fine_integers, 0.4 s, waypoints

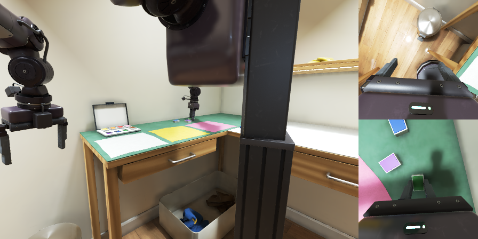R 379 -703 819, 9 8 -99, 71 -71 1, 29. L 434 279 872, 18 0 -98, 0 -100 0, 110. Base. Camera -93 490 1031, 43 -89 -17, -90 -44 0
37911,-70273,81915,-28572,-11873,-1833,2933,43391,27906,87218,-31282,24,-2778,11000,0,0,0

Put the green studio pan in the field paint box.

37897,-70256,82214,-28547,-11861,-1793,2378,43375,27895,87229,-31284,23,-2777,11000,9,5,0
